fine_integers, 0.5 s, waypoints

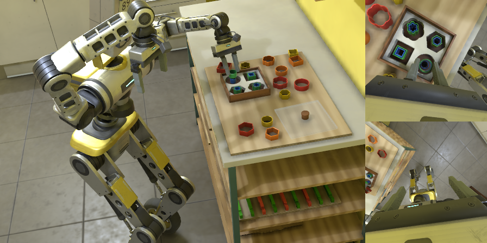R 315 -131 417, 0 0 -100, 0 -100 0, 110. L 266 436 80, 36 -24 -90, -56 -83 0, 33. Base. Camera 1130 -1105 1247, -47 63 -62, 85 52 -11
31513,-13148,41677,-31399,31,9,11000,26640,43635,7997,28153,-8602,6443,3265,0,0,0

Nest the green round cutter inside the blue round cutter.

31506,-13163,41721,-31397,30,8,11000,26631,43632,5513,28076,-8574,6605,3042,-45,0,2
